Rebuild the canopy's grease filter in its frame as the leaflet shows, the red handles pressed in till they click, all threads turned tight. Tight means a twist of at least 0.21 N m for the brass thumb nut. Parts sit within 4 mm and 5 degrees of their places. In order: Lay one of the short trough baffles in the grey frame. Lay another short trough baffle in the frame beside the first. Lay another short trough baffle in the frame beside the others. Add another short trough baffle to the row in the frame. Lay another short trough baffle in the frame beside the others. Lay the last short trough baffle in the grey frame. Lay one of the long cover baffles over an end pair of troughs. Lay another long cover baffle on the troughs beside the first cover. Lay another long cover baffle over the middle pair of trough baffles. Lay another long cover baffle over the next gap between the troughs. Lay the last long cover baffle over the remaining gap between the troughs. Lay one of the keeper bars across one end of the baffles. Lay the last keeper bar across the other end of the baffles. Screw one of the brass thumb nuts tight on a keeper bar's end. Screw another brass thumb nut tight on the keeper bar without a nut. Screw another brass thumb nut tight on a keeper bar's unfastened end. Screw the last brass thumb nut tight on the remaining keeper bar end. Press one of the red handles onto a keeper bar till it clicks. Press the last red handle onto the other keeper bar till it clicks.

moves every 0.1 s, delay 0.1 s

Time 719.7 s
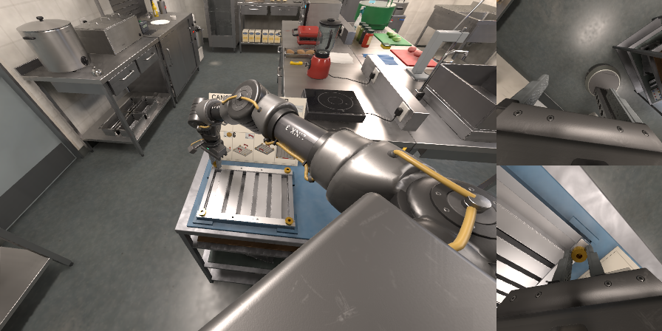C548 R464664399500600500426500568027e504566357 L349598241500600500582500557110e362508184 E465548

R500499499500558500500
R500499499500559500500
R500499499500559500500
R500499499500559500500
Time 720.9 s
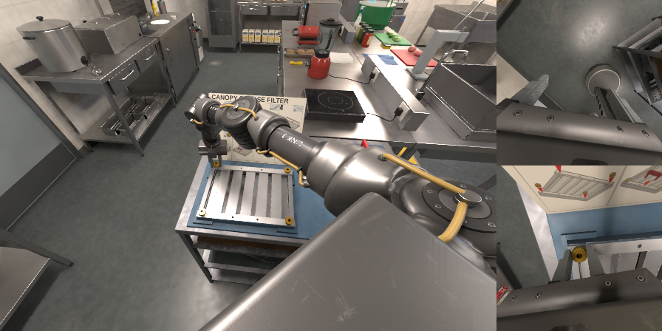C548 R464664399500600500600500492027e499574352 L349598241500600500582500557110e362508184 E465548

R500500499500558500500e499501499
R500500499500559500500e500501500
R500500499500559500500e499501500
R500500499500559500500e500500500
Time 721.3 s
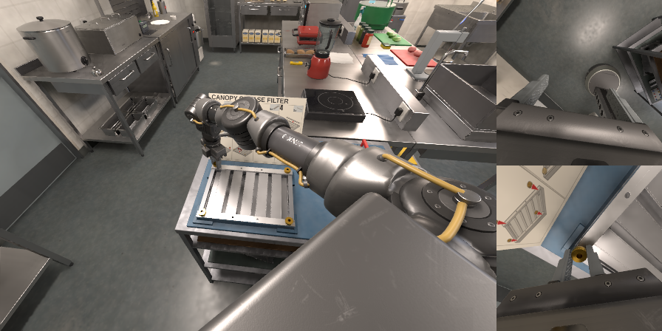C548 R464664399500600500561500421027e499574352 L349598241500600500582500557110e362508184 E465548

R500500499500558500500e501500500
R500500499500558500500e500500500
R500500499500559500500e499501499
R500500499500559500500e500500500
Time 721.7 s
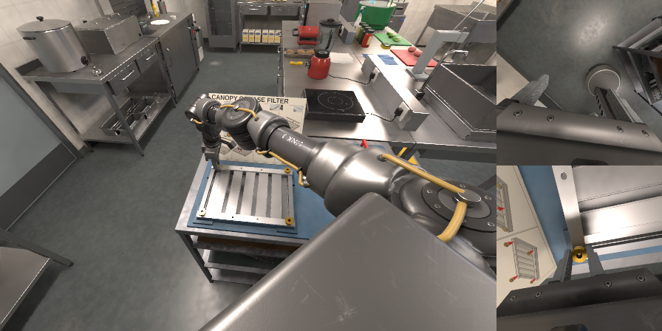C548 R464664399500600500493500400027e499574352 L349598241500600500582500557110e362508184 E465548

R500500499500558500500e500500501
R500500499500558500500e500501500
R500500499500559500500e499501500
R500500499500555500510e498502498
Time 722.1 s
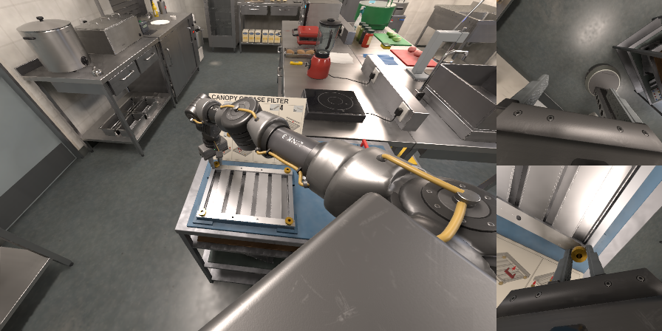C548 R464664399500600500415500447027e499574352 L349598241500600500582500557110e362508184 E465548

R500500499500536500509e498501498
R500499499500515500500
R500499500
R500500501500496500500
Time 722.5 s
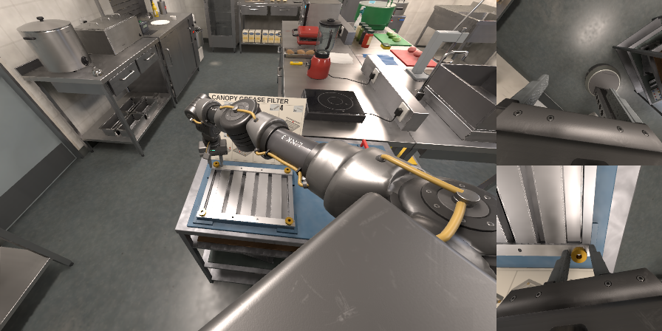C548 R464664399500600500401500487036e498575352 L349599241500600500582500557110e362508184 E465548

R500500501500477500500
R500500500500456500500
R500500500500444500500
R501500500500441500500
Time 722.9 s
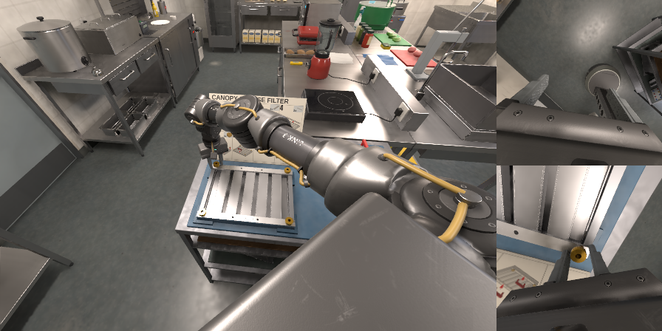C548 R464664399500600500414500448036e500574353 L349599241500600500582500557110e362508184 E465548

R500499500500441500500e508485508
R500499500500441500500
R501499500500442500500e503494503
R501500500500442500500
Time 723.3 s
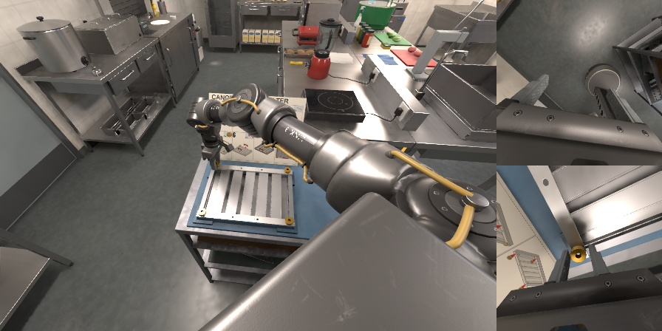C548 R464664399500600500482500402036e503568356 L349598241500600500582500557110e362508184 E465548

R500501500500442500500e499502500
R500500500500441500500e499503500
R500500500500441500500e499503500
R500499501500442500500
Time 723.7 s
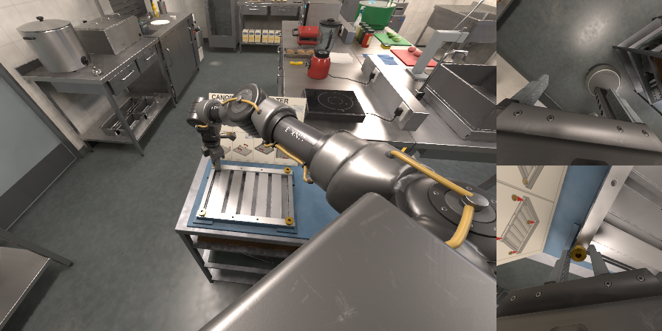C548 R464664399500600500552500415036e503568356 L349598241500600500582500557110e362508184 E465548

R500500500500441500500e500500499
R500500500500441500500e499502499
R501500499500441500500e500502501
R500500500500441500500
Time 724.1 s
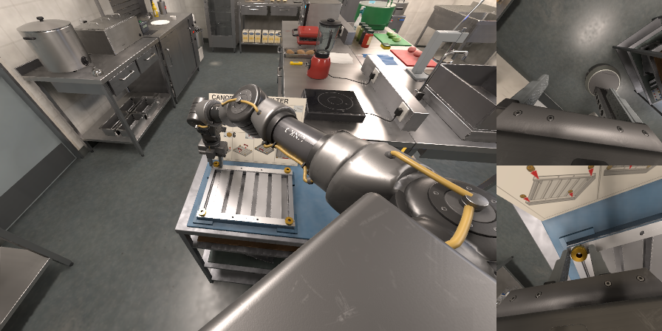C548 R464664399500600500598500481036e503568356 L349598241500600500582500557110e362508184 E465548

R500500500500441500500e500499500
R500500500500441500500e500501499
R500500500500441500500e500502499
R500500500500441500500e500500500
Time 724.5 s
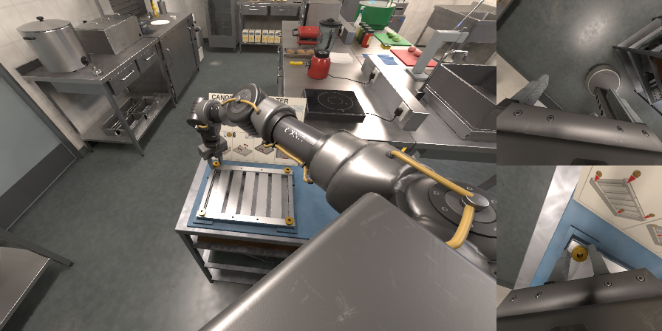C548 R464664399500600500573500568036e503568356 L349598241500600500582500557110e362508184 E465548

R500500500500441500500e501500500
R501499500500441500500e501500501
R501499500500442500500e501500501
R500500500500441500500
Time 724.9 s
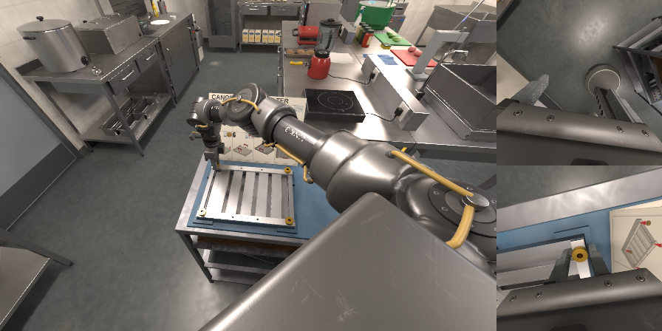C548 R464664399500600500498500600036e503568356 L349598241500600500582500557110e362508184 E465548

R500501500500441500500e500498501
R500500500500444500464
R500500500499464500500
R500499500499485500500
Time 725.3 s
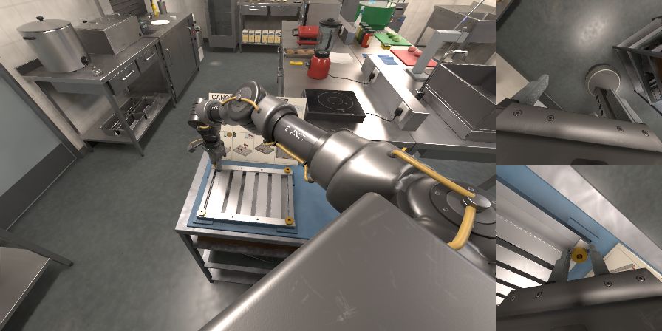C548 R464664399500600500427500569036e503567357 L349598241500600500582500557110e362508184 E465548

R500499500500497500500
hold
hold
hold
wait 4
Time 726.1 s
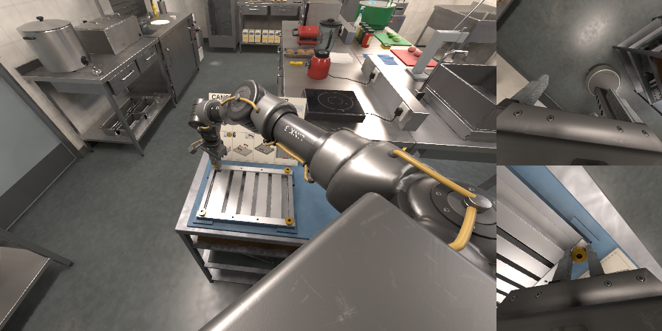C548 R464664399500600500423500564026e503566357 L349598241500600500582500557110e362508184 E465548

hold
R500499500500523500500
R500499500500547500500
R500499500500558500500
R500499500500558500500
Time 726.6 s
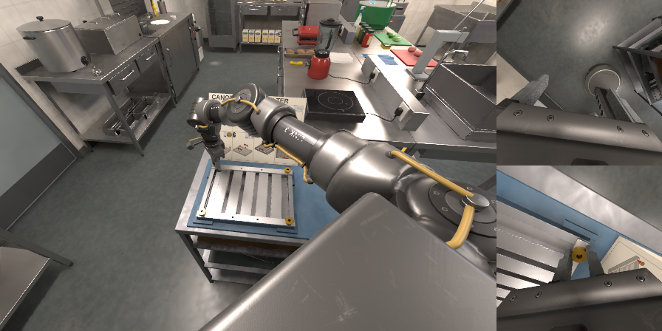C548 R464664399500600500456500590026e503568356 L349598241500600500582500557110e362508184 E465548

R500499500500559500500
R500499500500558500500e490512491
R500499499500559500500
R500499499500559500500e496504497
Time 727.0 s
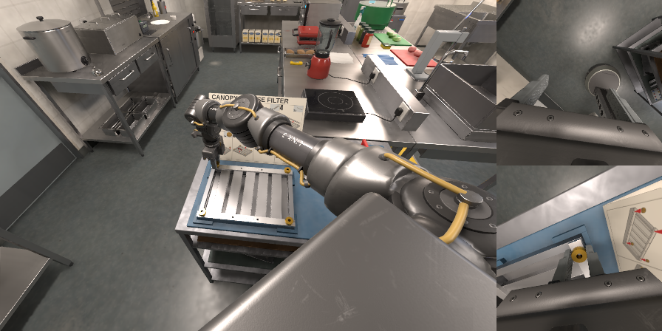C548 R464664399500600500537500593026e500573353 L349598241500600500582500557110e362508184 E465548

R500499499500558500500e501499501
R500499499500558500500e501499501
R500499499500558500500e499501499
R500499499500559500500e500500500
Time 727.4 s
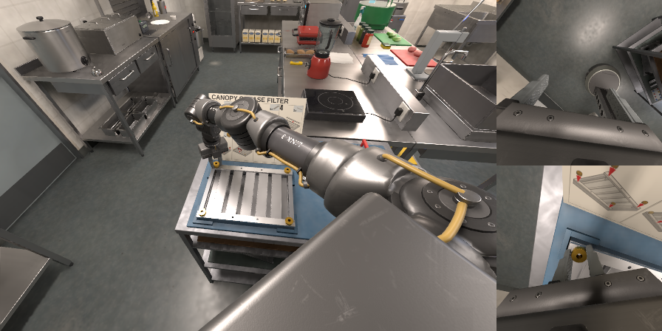C548 R464664399500600500594500535026e499574352 L349598241500600500582500557110e362508184 E465548

R500499499500559500500e500500500
R500499498500559500500e498501500
R500499498500559500500e500500501
R499499499500559500500e500499500
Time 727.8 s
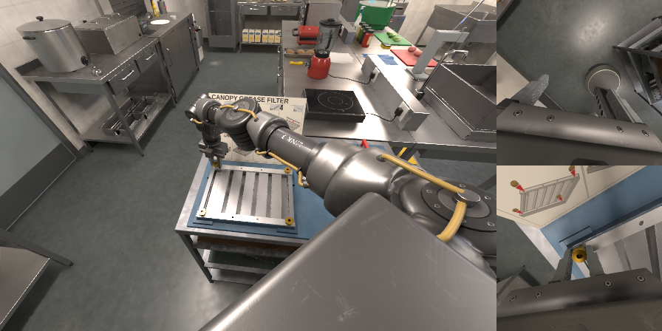C548 R464664399500600500593500464026e499575352 L349598241500600500582500557110e362508184 E465548

R499499499500559500500e498499500
R499499499500558500500e499500499
R499499499500559500500e499499500
R499499499500559500500e499500499
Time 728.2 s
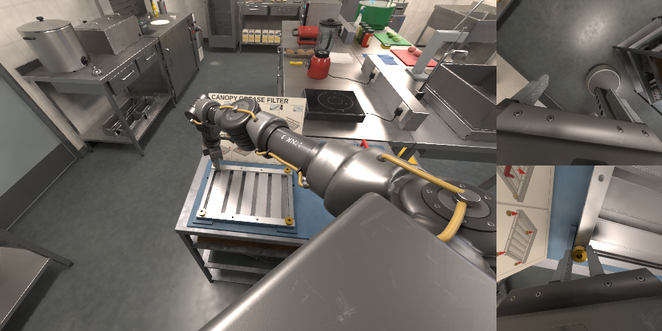C548 R464664399500600500525500403026e498575352 L349598241500600500582500557110e362508184 E465548

R499499499500558500500e500499500
R499499499500559500500e500500500
R499499499500558500500e499500499
R499499499500558500500e499500499
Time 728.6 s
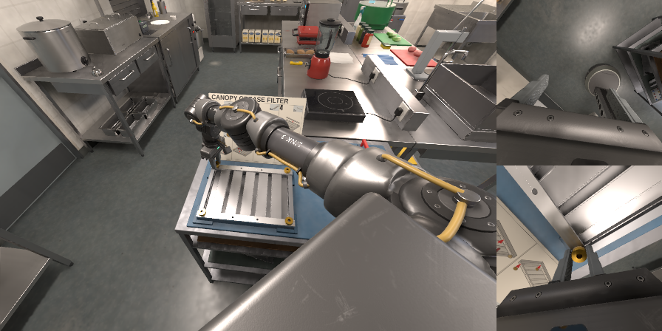C548 R464664399500600500455500411026e498574352 L349598241500600500582500557110e362508184 E465548

R499499500500559500500e499499499
R499499500500555500510e498499500
R499499500500536500500
R499499500500515500500
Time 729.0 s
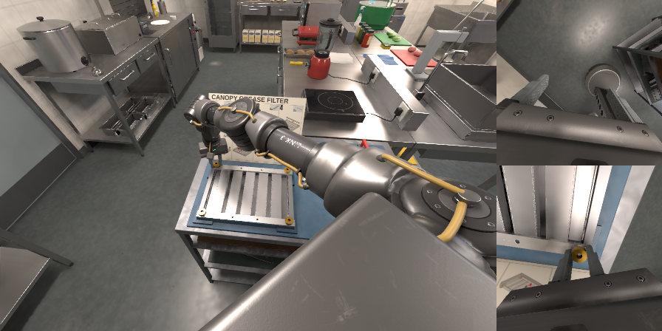C548 R464664399500600500402500479026e498575352 L349598241500600500582500557110e362508184 E465548

hold
R501500500500497500500
R501500500500477500500
R501500500500455500500
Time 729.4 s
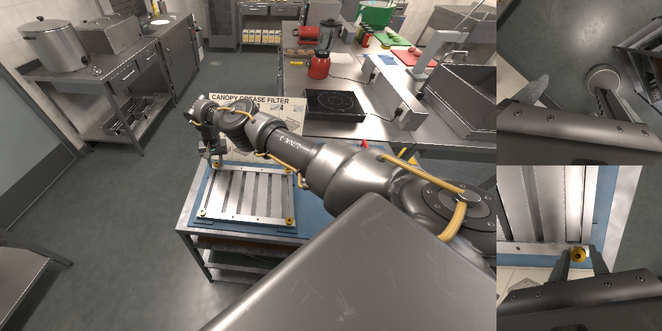C548 R464664399500600500401500484036e498575351 L349598241500600500582500557110e362508184 E465548

R501500500500443500500
R501499501500441500500
R500499500500442500500
R500499500500442500500
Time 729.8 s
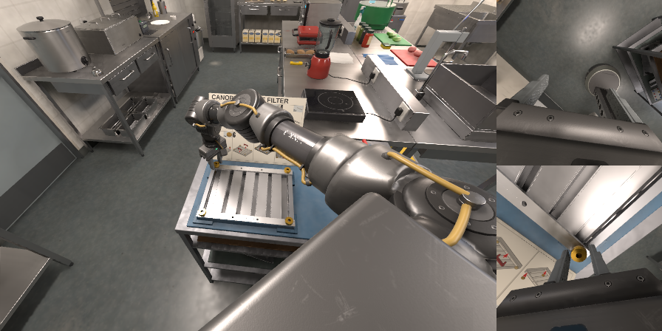C548 R464664399500600500436500423036e501571355 L349598241500600500582500557110e362508184 E465548

R500500499500441500500e503496502
R501500500500442500500
R501501500500441500500e500502501
R500500501500441500500e500502499
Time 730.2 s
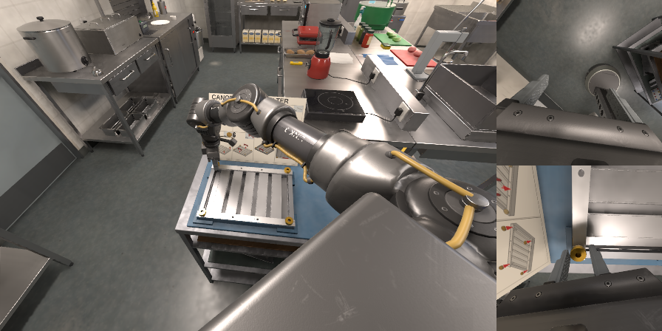C548 R464664399500600500525500403036e503568356 L349598241500600500582500557110e362508184 E465548

R500500500499442500500e499501498
R500499500500442500500e501499500
R500499500500441500500e501500499
R500501499500440500500e500501500
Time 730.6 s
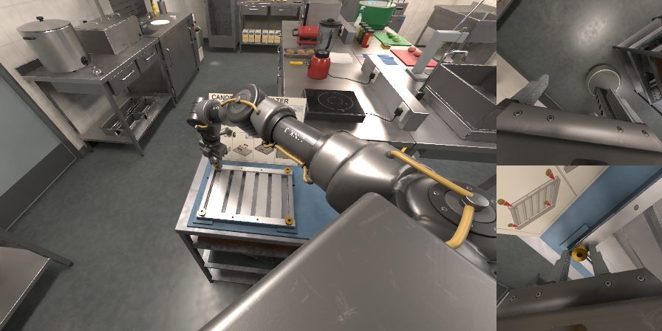C548 R464664399500600500588500453036e503568356 L349598241500600500582500557110e362508184 E465548

R500500500500441500500e500500500
R500500500500441500500e501499500
R500499500500442500500e500500500
R500500500500441500500e500500500
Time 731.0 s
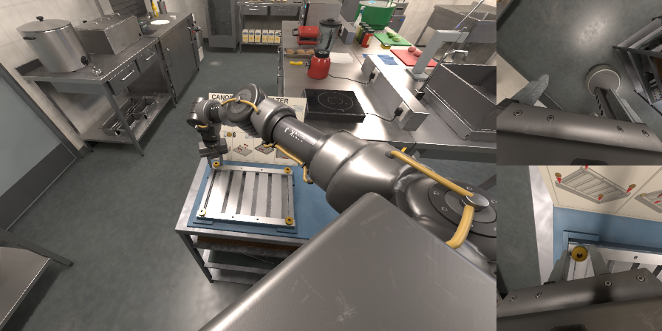C548 R464664399500600500597500525036e503568356 L349598241500600500582500557110e362508184 E465548

R500500500500441500500e501500500
R500500500500441500500e501499500
R500500500500441500500e500501500
R501500500500442500500e500501501
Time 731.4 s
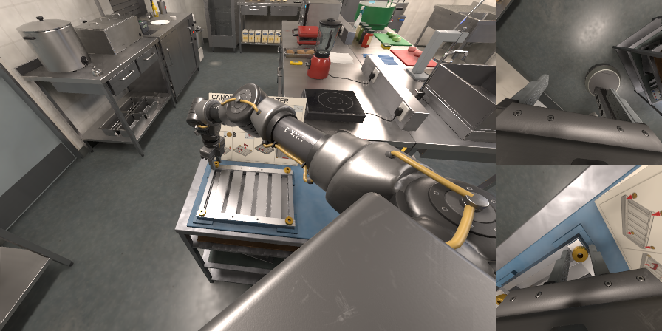C548 R464664399500600500537500593036e503568356 L349598241500600500582500557110e362508184 E465548

R501500500500441500500e501500501
R501500500500441500500e501499501
R500500500500441500500
R500500500500445500464
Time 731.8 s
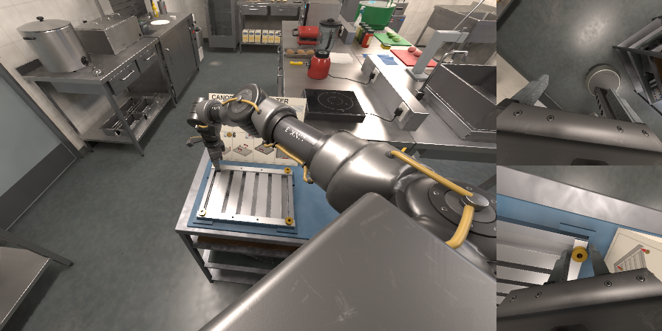C548 R464664399500600500456500590036e503568356 L349599241500600500582500557110e362508184 E465548

R500499500499463500500
R500499500499484500500
R500499500500497500500
hold
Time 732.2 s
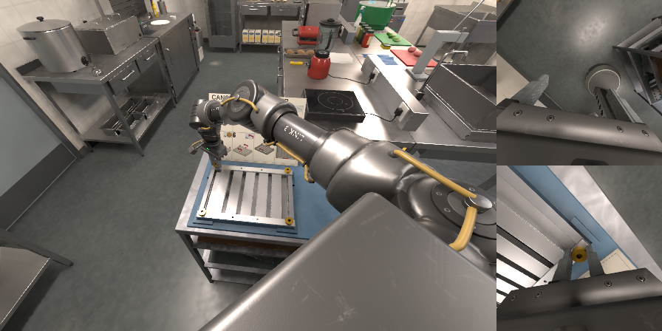C548 R464664399500600500422500563026e503566357 L349599241500600500582500557110e362508184 E465548

hold
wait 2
R500499500500522500500
R500499500500543500500
R500499500500553500500
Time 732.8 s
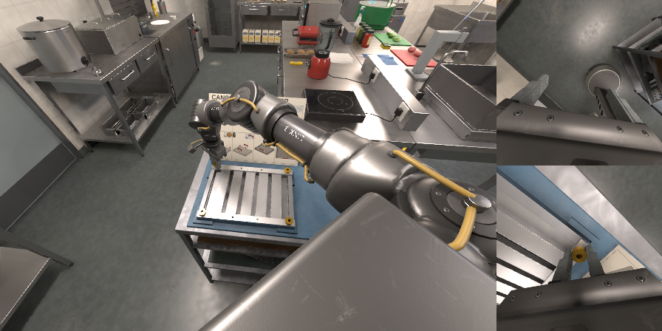C548 R464664399500600500436500577026e503566356 L349599241500600500582500557110e362508184 E465548

R500499500500555500500
R500499500500555500500
R500499500500554500500e492513492
R500499499500554500500
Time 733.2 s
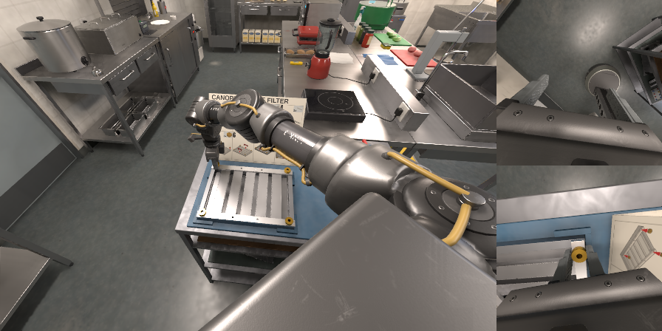C548 R464664399500600500498500600026e502571355 L349599241500600500582500557110e362508184 E465548

R500499499500554500500
R500499499500555500500e494504495
R500499499500554500500e498501499
R500499499500554500500e500500500
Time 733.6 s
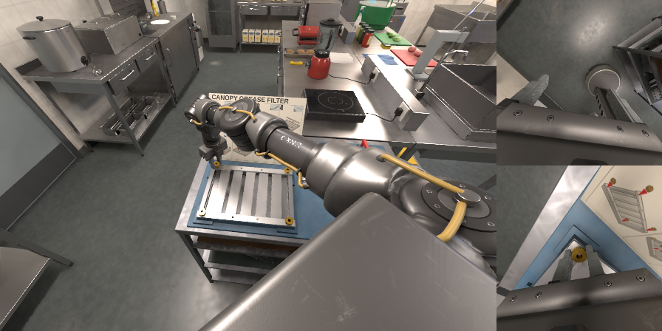C548 R464664399500600500575500566026e498575352 L349598241500600500582500557110e362508184 E465548

R500499499500554500500e501499501
R500499499500554500500e501499501
R500499498500555500500e500500501
R500499498500555500500e500500501
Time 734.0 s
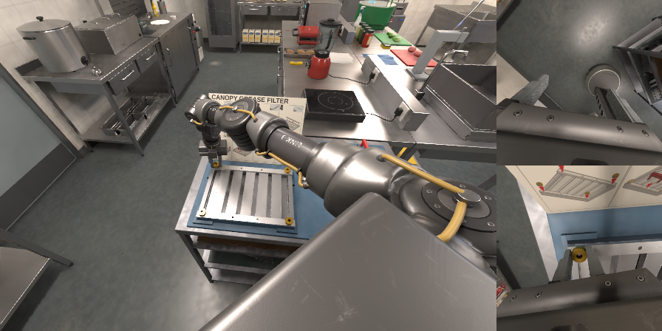C548 R464664399500600500600500495026e498575352 L349598241500600500582500557110e362508184 E465548

R499499498500554500500e499500499
R499499499500554500500e498500498
R499499499500555500500e498500499
R499499499500554500500e501498501
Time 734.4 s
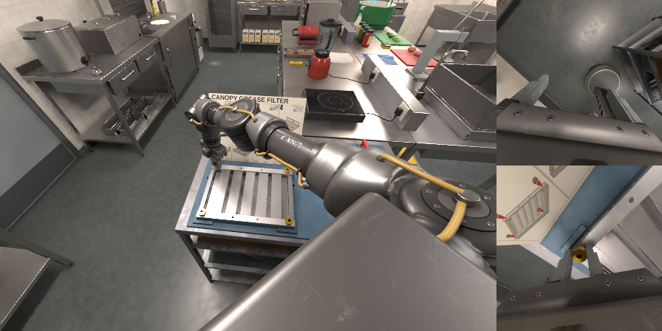C548 R464664399500600500567500426026e498575352 L349598241500600500582500557110e362508184 E465548

R499499499500552500500e501498501
R499499499500543501500e500500501
R499499499500531501500e501501500
R499499499500525501500e501500502
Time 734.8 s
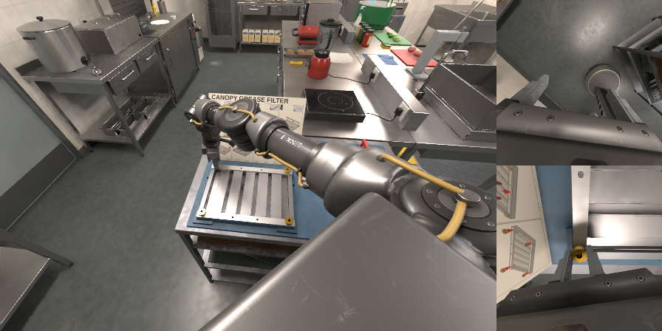C548 R464664399500600500512500401026e498575352 L349598241500600500582500557110e362508184 E465548

R499499499500524500500e499500499
R499499499500524500500e499499500
R499499499500524500500e499499499
R499499499500524500500e502498501
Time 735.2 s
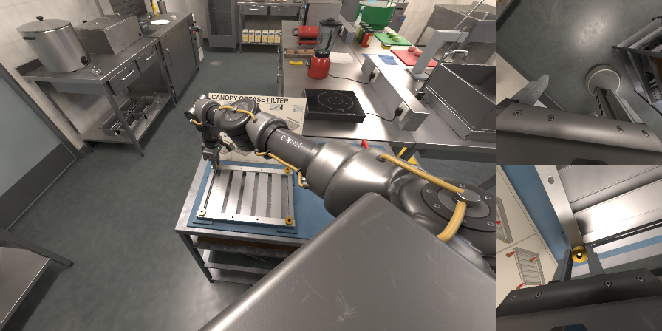C548 R464664399500600500473500404026e498575352 L349598241500600500582500557110e362508184 E465548

R499499499500524500500
R499499499500524501500e500501501
R499499499500523501500e501501500
R499499499500518500500e500499500
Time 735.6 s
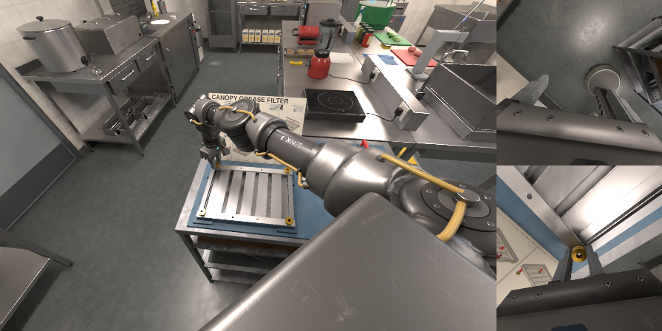C548 R464664399500600500443500418026e498575351 L349598241500600500582500557110e362508184 E465548

R500499499500498500500e500500500
Re501500500
hold
hold
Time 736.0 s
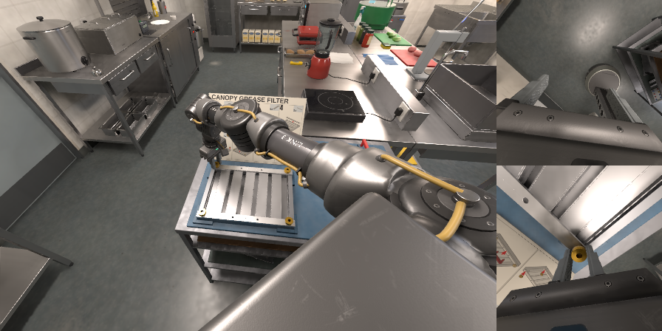C548 R464664399500600500440500420026e498575352 L349598241500600500582500557110e362508184 E465548

R500500499500499500500
hold
R500500499500502500500
R500500499500505500500e501500501
R500500499500505500500e502500501
Re501500501
R500500499500502500500
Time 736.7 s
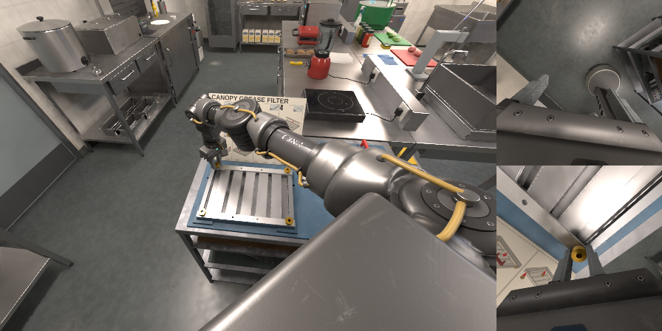C548 R464664399500600501438500421026e499575352 L349598241500600500582500557110e362508184 E465548

hold
hold
R500500499500501500512
hold
hold
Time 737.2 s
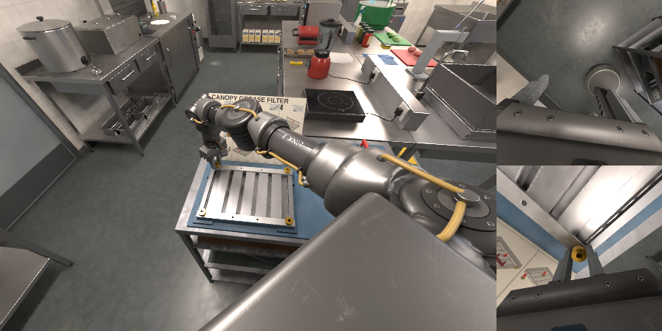C548 R464664399500600501437500422026e499575352 L349598241500600500582500557110e362508184 E465548

hold
hold
hold
R501495501
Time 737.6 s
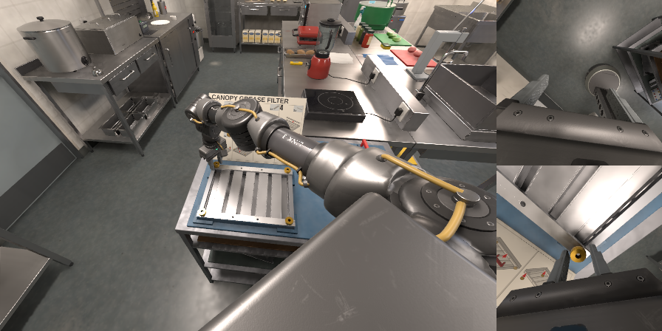C548 R464664399500600501437501423038e499575352 L349598241500600500582500557110e362508184 E465548

R501484501e511486512
R503475501e520478518
R508474500e528475521
R519479499499502500500e536476522
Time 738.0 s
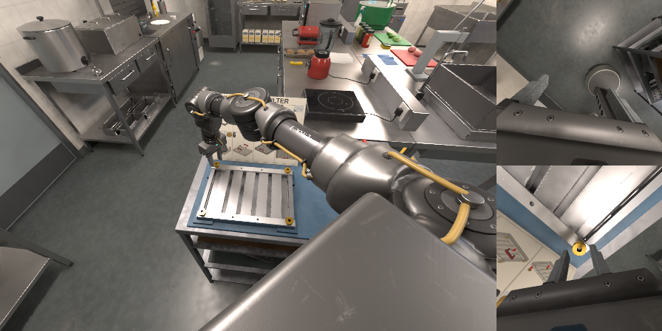C548 R465658399500600501437501423038e503570356 L349599241500600500582500557110e362508184 E465548

R533486499499506500500e549479523
R546492499500509500492e561486523
R554497499500509500500e564491519
R557500498499509500500
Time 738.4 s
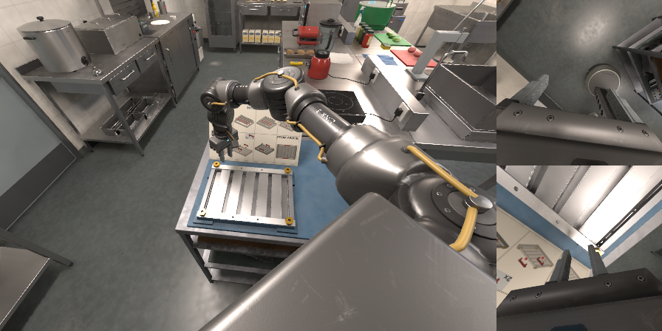C548 R476653399500600501431501427032e523562366 L349599241500600500582500557110e362508184 E465548

R558500498499509500500
R558500498499510500500
R557500498499510500500
R557500498499509500500
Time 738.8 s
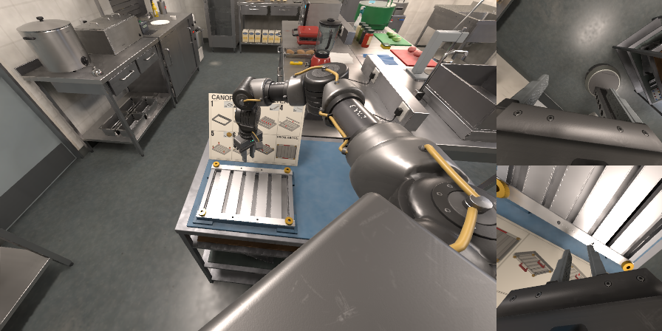C548 R502652398500600500421500439030e548561369 L349598241500600500582500557110e362508184 E465548

R557500499500509500500
R557500499500509500500e550496492
R557500499500509500500e549496489
R556500498499509500500e546498487
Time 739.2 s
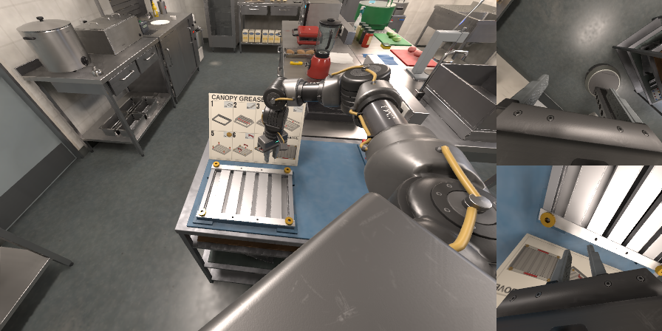C548 R526652398500600500414500449030e570560367 L349598241500600500582500557110e362508184 E465548

R558500498499510500500e545499485
R557499499500510500500e542497484
R558500499500509500500e541497481
R557501498500509500500e537497482
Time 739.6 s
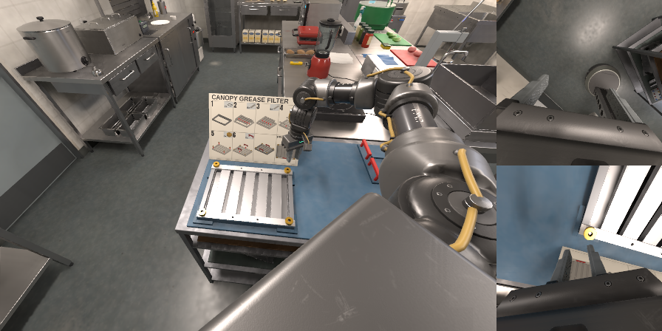C548 R549652397500600500408500462030e589559361 L349598241500600500582500557110e362508184 E465548

R557500498500509500500e535497481
R557500499500509500500e532498481
R557499499500510500500e530499480
R557500498500510499500
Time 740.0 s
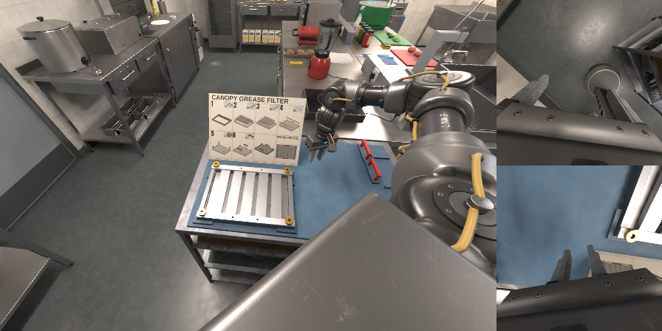C548 R573653397500600500404500474030e604558353 L349598241500600500582500557110e362508184 E465548

R557500498500509499500
R557500499500509500500
R557500499500509500500
R556500499500509500500
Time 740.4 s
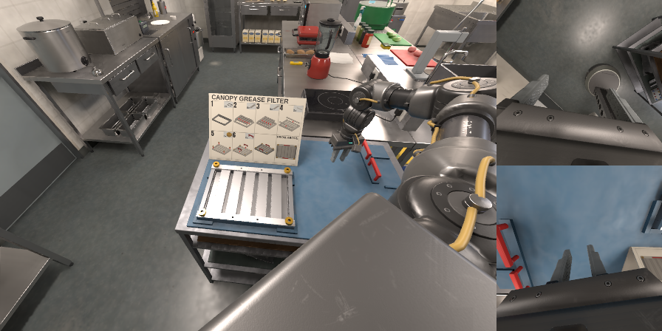C548 R593652396500600500401500485030e614558345 L349598241500600500582500557110e362508184 E465548

R557500499500509500500
R557499499500510499500
R557500498500510499500
R554500499500509499500
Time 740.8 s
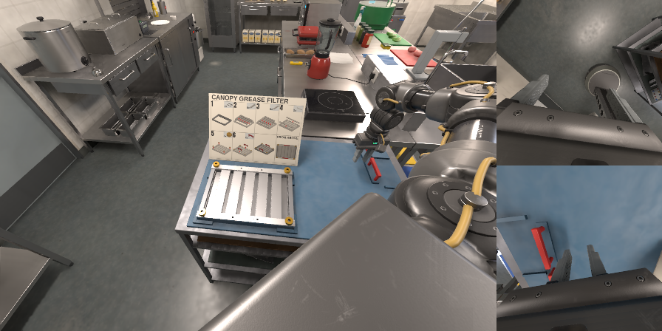C548 R620652395500600499400500501030e618558340 L349598241500600500582500557110e362508184 E465548

R548502499500508500500
R536505499500507500500
R523509499
R510510501
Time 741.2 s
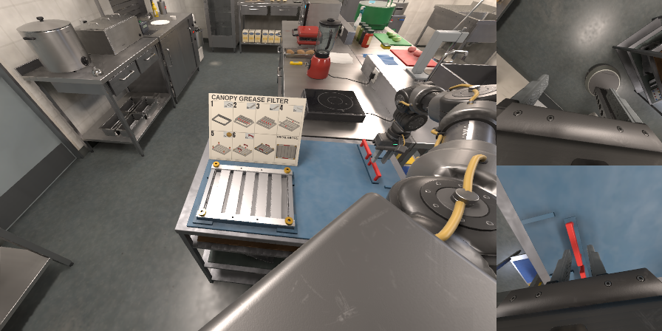C548 R637654395499600499401499511030e617560342 L349598241500600500582500557110e362508184 E465548

R504507500
hold
hold
hold
